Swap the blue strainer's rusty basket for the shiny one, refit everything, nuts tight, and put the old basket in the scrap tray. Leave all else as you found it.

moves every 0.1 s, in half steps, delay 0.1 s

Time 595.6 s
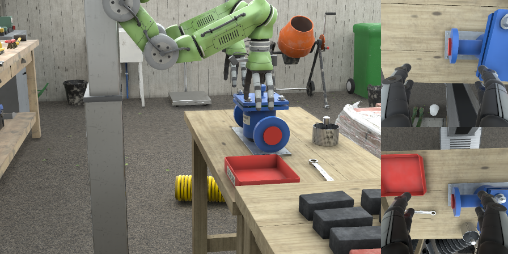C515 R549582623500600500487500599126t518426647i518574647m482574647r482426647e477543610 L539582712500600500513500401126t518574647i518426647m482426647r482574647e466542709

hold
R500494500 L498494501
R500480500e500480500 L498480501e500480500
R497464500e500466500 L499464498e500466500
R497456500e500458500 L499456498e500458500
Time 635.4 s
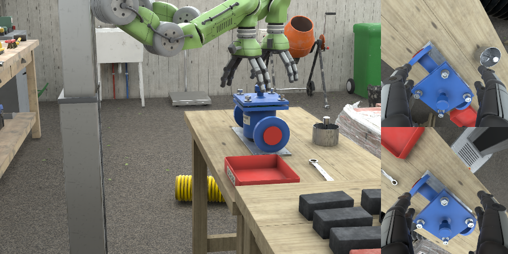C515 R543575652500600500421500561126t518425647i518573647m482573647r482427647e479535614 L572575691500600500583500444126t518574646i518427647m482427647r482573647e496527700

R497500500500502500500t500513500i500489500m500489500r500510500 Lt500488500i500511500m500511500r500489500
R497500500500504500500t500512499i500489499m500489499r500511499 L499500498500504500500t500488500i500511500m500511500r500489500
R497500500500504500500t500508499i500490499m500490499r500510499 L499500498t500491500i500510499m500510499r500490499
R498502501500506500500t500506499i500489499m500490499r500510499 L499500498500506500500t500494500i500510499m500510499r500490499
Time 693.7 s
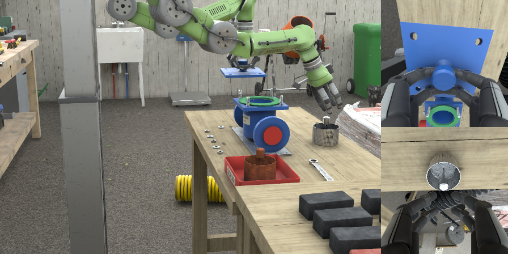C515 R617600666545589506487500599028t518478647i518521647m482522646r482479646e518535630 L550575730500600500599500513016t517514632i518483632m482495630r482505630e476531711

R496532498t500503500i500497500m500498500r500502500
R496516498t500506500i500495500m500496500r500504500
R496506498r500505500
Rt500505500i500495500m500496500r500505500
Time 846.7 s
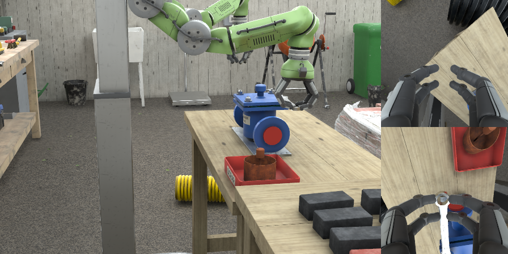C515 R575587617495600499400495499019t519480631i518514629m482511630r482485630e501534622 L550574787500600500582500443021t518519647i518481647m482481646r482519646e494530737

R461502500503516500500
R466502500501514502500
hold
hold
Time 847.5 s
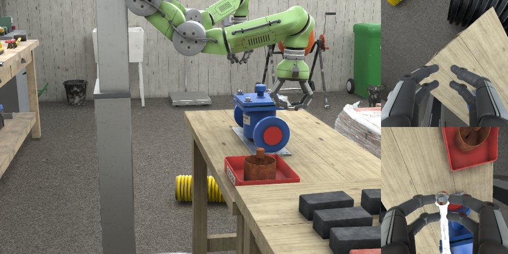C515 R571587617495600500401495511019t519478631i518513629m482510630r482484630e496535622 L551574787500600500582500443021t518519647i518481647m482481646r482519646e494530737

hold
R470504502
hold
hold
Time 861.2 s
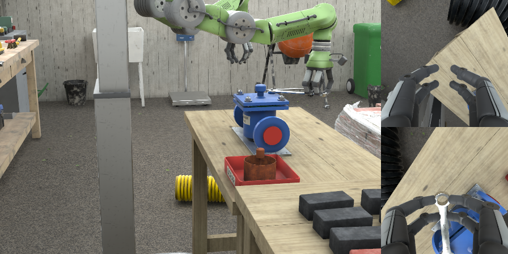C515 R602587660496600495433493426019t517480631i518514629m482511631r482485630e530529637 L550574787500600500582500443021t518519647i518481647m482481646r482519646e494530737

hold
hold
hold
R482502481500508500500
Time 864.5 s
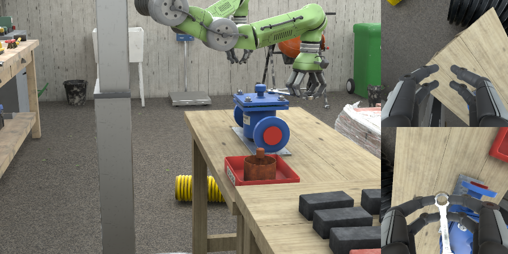C515 R590587650494600496410493456019t517479631i518514629m482511630r482484630e518533631 L550574787500600500582500443021t518519647i518481647m482481646r482519646e494530737

hold
R478504489501506502500
R472502485501508502500
R474502487501506502500
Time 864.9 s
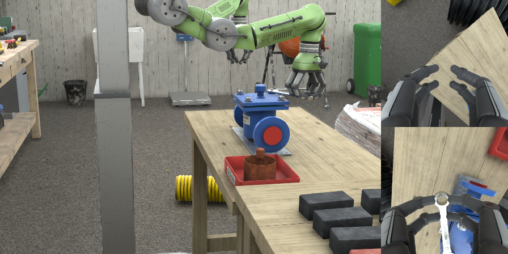C515 R589587649494600497409493458019t517479631i518514629m482510630r482484629e517533630 L550574787500600500582500443021t518519647i518481647m482481646r482519646e494530737

hold
hold
R488504494501498502500
R493504497503496500500
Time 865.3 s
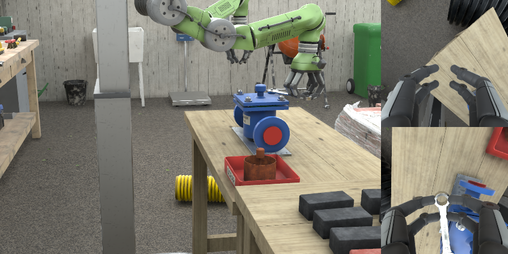C515 R589587649494600496409493459019t517479631i518514629m482511630r482485629e517533630 L550574787500600500582500443021t518519647i518481647m482481646r482519646e494530737

R500502500503494500500
R503500500500492500500
R505500497500494500500
R508500490
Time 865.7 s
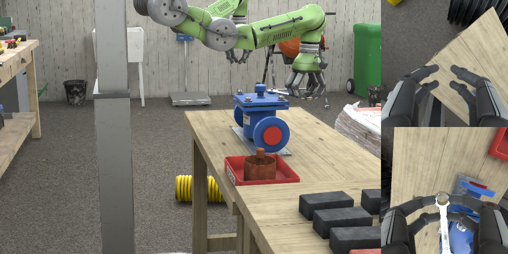C515 R590587649494600496411493456019t517480631i518515629m482511630r482485629e519533631 L550574787500600500582500443021t518519647i518481647m482481646r482519646e494530737

R512498482
R517496476
R518496473
R516496474
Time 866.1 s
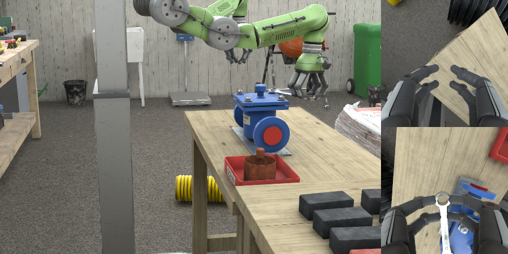C515 R592587646494600496411493455019t517481631i518515629m482511630r482485629e522532630 L550574787500600500582500443021t518519647i518481647m482481646r482519646e494530737

R508496487
hold
hold
R496496501502500499500
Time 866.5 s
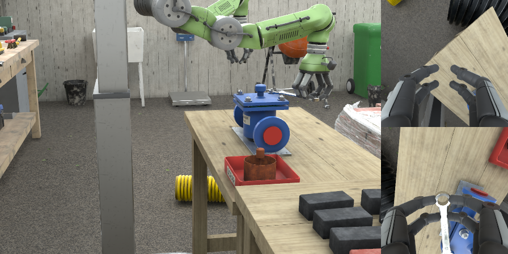C515 R594587645494600497411493455019t517481631i518515629m482511631r482485629e522532630 L550574787500600500582500443021t518519647i518481647m482481646r482519646e494530737

hold
hold
R499478498
R502460506501496502500
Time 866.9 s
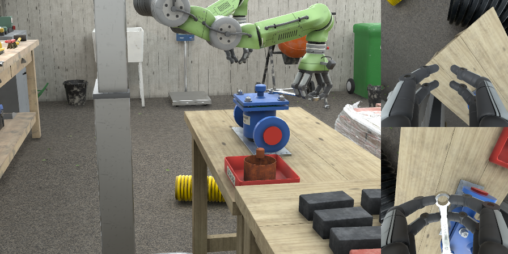C515 R594585645494600497411494455019t517481631i518515629m482511631r482485629e522531630 L550574787500600500582500443021t518519647i518481647m482481646r482519646e494530737

R517458535501476502500
R531470566500454500500
R540484589502442499500
R543494597502436499500
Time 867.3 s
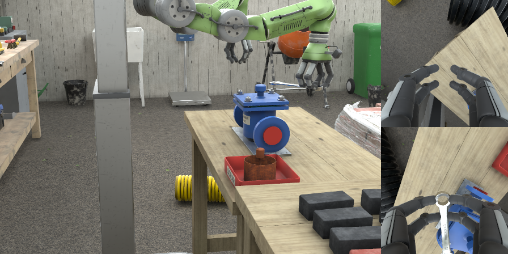C515 R600579657495600495427493432019t517481631i518515629m482511631r482485629e530526636 L550574787500600500582500443021t518519647i518481647m482481646r482519646e494530737

R546498597502434499500
R546498597503432500500
R545496596504432499500t501518489i500477484r500524484
R544496594503434498500
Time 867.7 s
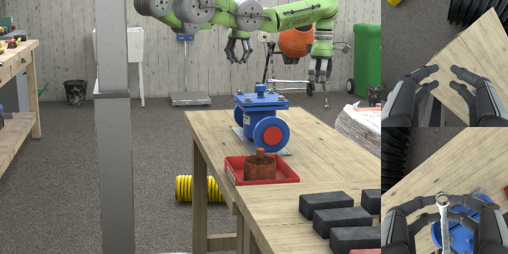C515 R610579678497600494468493406019t518481630i518515629m482511631r482485629e542518648 L550574787500600500582500443021t518519647i518481647m482481646r482519646e494530737

R544502591503436498500
R541508583503442498500
R525520553503462498500
R508532519
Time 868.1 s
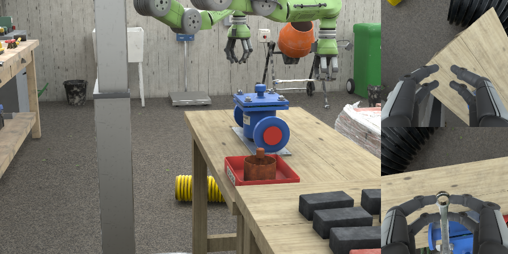C515 R618582695500600494507494400018t518481630i518515629m482511630r482485629e552508660 L550574787500600500582500443021t518519647i518481647m482481646r482519646e494530737

R496528498
R494512492
hold
hold
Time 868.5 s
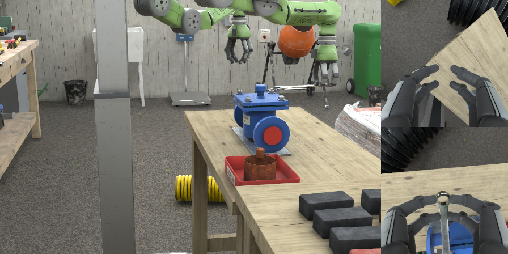C515 R618586695501600495508495400018t518481630i518515629m482511630r482485629e552510659 L550574787500600500582500443021t518519647i518481647m482481646r482519646e494530737

R497498500
hold
R496500498
R495504496498498501500
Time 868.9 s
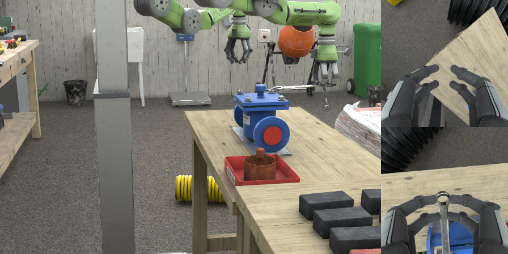C515 R618586695501600495508494400018t518481630i518515629m482511630r482485629e551510659 L550574787500600500582500443021t518519647i518481647m482481646r482519646e494530737

R494508495t500517490i500476483
hold
R492500496
R489496495
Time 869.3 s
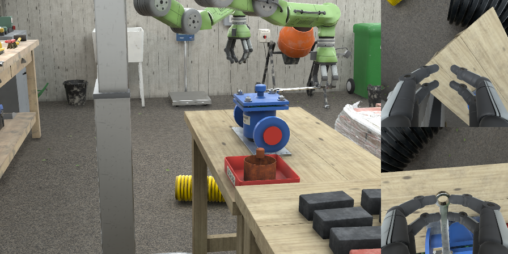C515 R617588695500600494508494401018t518481630i518515629m482511630r482485629e551510660 L550574787500600500582500443021t518519647i518481647m482481646r482519646e494530737

R487498495
R488498494
R491498494
R491496494
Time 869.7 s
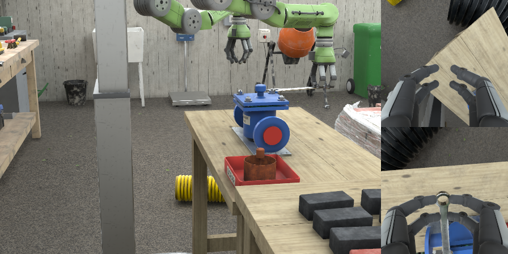C515 R616588694501600494508494401018t518481630i518515629m482511631r482485629e550512659 L550574787500600500582500443021t518519647i518481647m482481646r482519646e494530737

R491498494
R490500492
R490498490
R491498484501504502500
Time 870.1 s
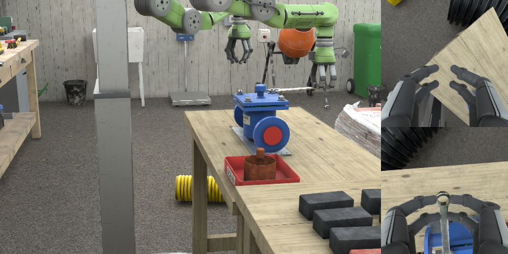C515 R616588693501600494509494401018t518481630i518515629m482511631r482485629e549513658 L550574787500600500582500443021t518519647i518481647m482481646r482519646e494530737

R492498479501508502500
R492500471500514503500
R490500468500516503500
R487500468498516501500
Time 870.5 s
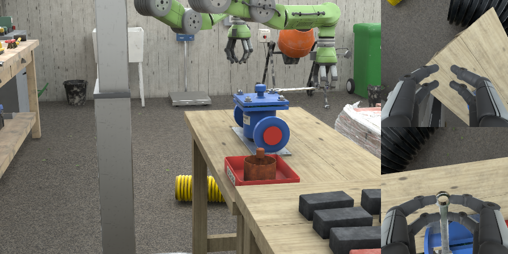C515 R616587689500600494499494400018t518481630i518515629m482511631r482485629e548515655 L550574787500600500582500443021t518519647i518481647m482481646r482519646e494530737

R483500473498514501500
R480502489500504503500
R486498505501496502500
R486502508501494502500
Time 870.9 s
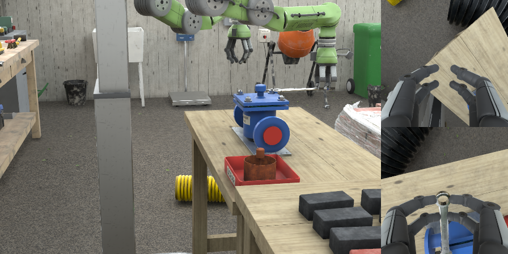C515 R616587686500600494495494400018t518481630i518515629m482511630r482485629e547516654 L550574787500600500582500443021t518519647i518481647m482481646r482519646e494530737

hold
R486500500
hold
hold
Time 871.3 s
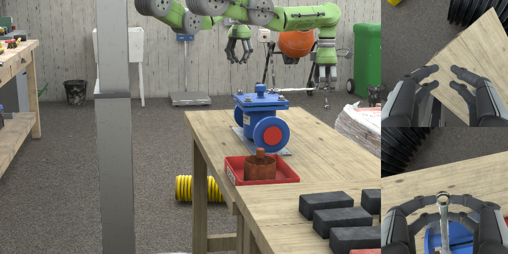C515 R616587687500600494496494400018t518481631i518515629m482511630r482485629e547516654 L550574787500600500582500443021t518519647i518481647m482481646r482519646e494530737

R491500504507496503500
R496500508511494502500i501476482m501478482r501525484
R497500495510502500500
R495498482503510500500
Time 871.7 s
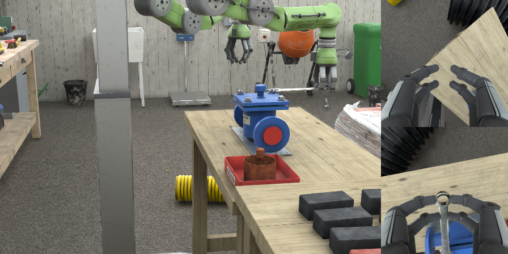C515 R616588688500600499497499400018t518481631i518515629m482511630r482485629e547517653 L550574787500600500582500443021t518519647i518481647m482481646r482519646e494530737

R495498493488502501500
R496500512477492502500
R496498505482498503500
R494496487494508502500
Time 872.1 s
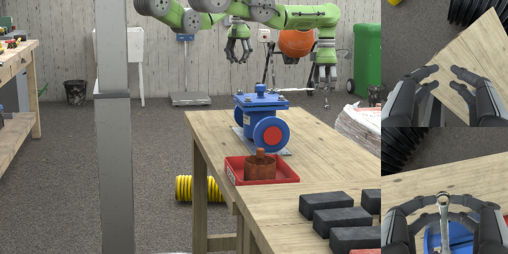C515 R616588688499599488497488401019t518481630i518515629m482512630r482486629e549513657 L550574787500600500582500443021t518519647i518481647m482481646r482519646e494530737

R488496486506504501500
R486498498512496499500i501476482m501477482r501524485
R484498501510496500500
R486500500
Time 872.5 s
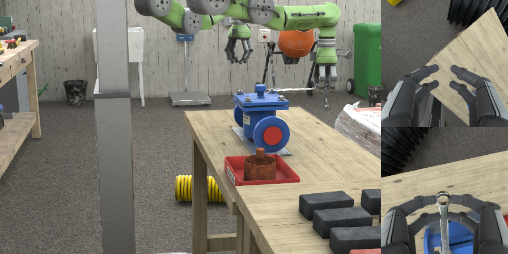C515 R616587687500600493496493400019t518481631i518516629m482511630r482485629e547516654 L550574787500600500582500443021t518519647i518481647m482481646r482519646e494530737

Ri501475482m501478482r501524484
hold
hold
R493500500
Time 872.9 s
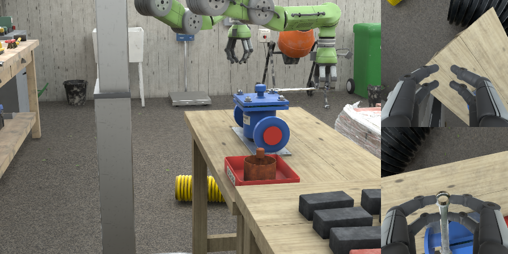C515 R616587687500600493496493400019t518481631i518516629m482511630r482485629e547516654 L550574787500600500582500443021t518519647i518481647m482481646r482519646e494530737

R498498501
R507496503i501475482m501478482r501524484
R513496508502498499500i501475482m501478482r501524485
R509496528500486500500i501475482m501478482r501524485
